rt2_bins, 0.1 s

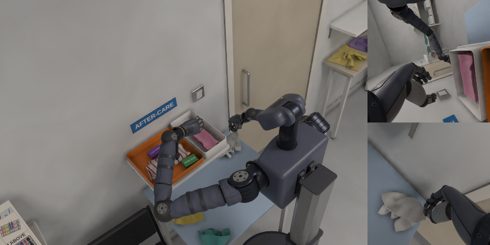R 607 -248 152, 5 1 -100, 98 22 5, 0, tips 15 40 123, 21 56 126, 4 55 125, -13 50 122, -27 53 109. L 507 131 557, 71 -50 -50, 57 82 0, 38, tips 14 -21 124, 21 -74 125, 4 -74 126, -12 -74 122, -27 -76 109. Base. Camera -460 776 1763, 60 -37 -71, -63 -77 -13

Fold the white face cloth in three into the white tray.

0 124 133 140 128 129 132 254 128 128 128 128 128 128 128 128 128 128 128 128 128 128 128 128 128 128 128 128 128 152 128 128 128 128 128 128 128 128 128 128 128 128 128 128 128 128 128 128
